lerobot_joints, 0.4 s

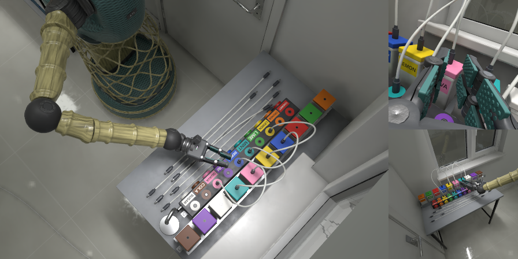R joints 117 45 38 104 -36 42 148, 941 -228 185, 94 35 -1, 35 -94 -1, 22. Torso joints 562. Base. Camera 1115 -548 1630, -23 22 -95, 74 67 -2
{"j1.pos": 116.8, "j2.pos": 44.9, "j3.pos": 37.8, "j4.pos": 104.4, "j5.pos": -36.1, "j6.pos": 42.4, "j7.pos": 147.8, "grip.pos": 20, "t1.pos": 562.3, "forward.pos": 0.0, "left.pos": 0.0, "turn_left.pos": 0.0}

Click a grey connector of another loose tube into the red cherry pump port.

{"j1.pos": 125.6, "j2.pos": 38.4, "j3.pos": 33.8, "j4.pos": 114.9, "j5.pos": -4.5, "j6.pos": 45.4, "j7.pos": 141.0, "grip.pos": 20, "t1.pos": 562.3, "forward.pos": 0.1, "left.pos": 0.0, "turn_left.pos": 0.0}
